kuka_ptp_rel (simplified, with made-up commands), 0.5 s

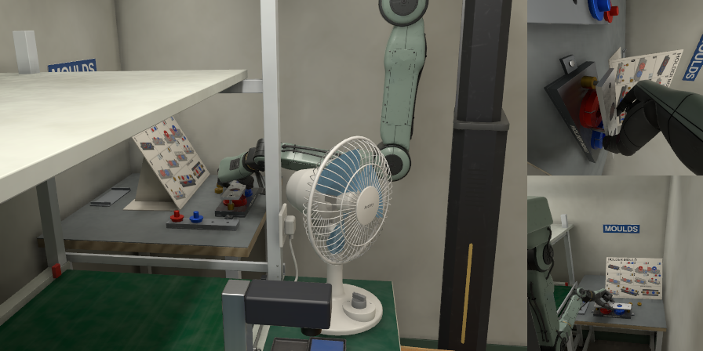R joints -8 -4 102 -47 -56 -8, 588 -92 867, 16 -78 -61, 98 18 3, 31, tips 19 22 149, 19 90 150, 8 54 76, -13 52 68. Torso joints 697. Base. Camera -59 1437 1371, 33 -90 -27, -94 -33 -3

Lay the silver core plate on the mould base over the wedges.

PTP_REL {A1 -0.03, A2 0.04, A3 -1.08, A4 -0.54, A5 0.68, A6 0.96}
GRIP(16.4)
